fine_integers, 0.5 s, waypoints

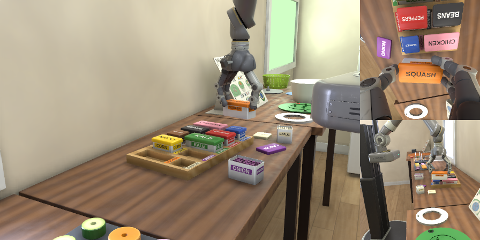R 567 -211 1001, 2 0 -100, 100 -3 2, 109, tips 0 -63 175, 30 35 176, 0 69 177, -30 68 177. Base. Camera -97 770 1220, 67 -70 -24, -72 -69 -2
56728,-21093,100117,22454,21743,212,10863,0,-6331,17524,3034,3517,17644,0,6862,17688,-3034,6804,17706,0,0,0

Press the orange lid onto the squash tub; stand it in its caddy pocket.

58949,-2050,100186,21730,22490,233,9382,0,-1636,16784,3034,3472,17593,0,3354,17613,-3034,3519,17641,1,1,0
